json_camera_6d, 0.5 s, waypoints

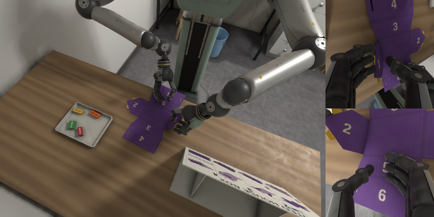R 12 -51 891, 4 96 28, -94 -6 34, 20, tips 0 -20 145, 23 18 147, 0 18 147, -23 17 146. L 58 59 767, -50 29 81, -63 -77 -11, 20, tips 0 20 145, 23 -18 147, 0 -18 147, -23 -12 145. Camera 1577, 5 -51 -86
{"right": {"position": [0.012, -0.051, 0.891], "rotation": [-0.346, 0.280, -0.895, -0.937, -0.063, 0.343], "gripper": 0.020, "thumb": [0.000, -0.020, 0.145], "index": [0.023, 0.018, 0.147], "middle": [0.000, 0.018, 0.147], "ring": [-0.023, 0.017, 0.146]}, "left": {"position": [0.058, 0.059, 0.767], "rotation": [-0.595, 0.566, -0.570, -0.629, -0.770, -0.109], "gripper": 0.020, "thumb": [0.000, 0.020, 0.145], "index": [0.023, -0.018, 0.147], "middle": [0.000, -0.018, 0.147], "ring": [-0.023, -0.012, 0.145]}}

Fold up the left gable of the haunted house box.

{"right": {"position": [0.011, -0.048, 0.897], "rotation": [-0.343, 0.282, -0.896, -0.939, -0.065, 0.338], "gripper": 0.021, "thumb": [0.000, -0.020, 0.145], "index": [0.023, 0.019, 0.147], "middle": [0.000, 0.019, 0.147], "ring": [-0.023, 0.046, 0.151]}, "left": {"position": [0.009, 0.025, 0.765], "rotation": [-0.595, 0.569, -0.568, -0.628, -0.770, -0.114], "gripper": 0.021, "thumb": [0.000, 0.020, 0.145], "index": [0.023, -0.019, 0.147], "middle": [0.000, -0.019, 0.147], "ring": [-0.023, -0.019, 0.147]}}
